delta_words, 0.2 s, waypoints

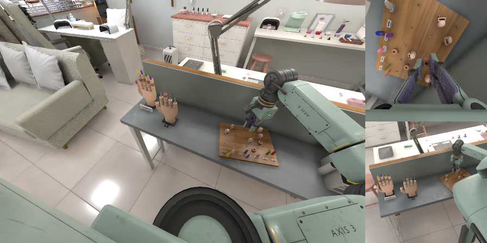R 320 481 390, 0 100 0, -23 0 97, 15. Base. Camera 565, 0 75 66, 100 0 0

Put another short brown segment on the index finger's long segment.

R left 57 up 29 away 17 ccw 1 close 10 B500500500
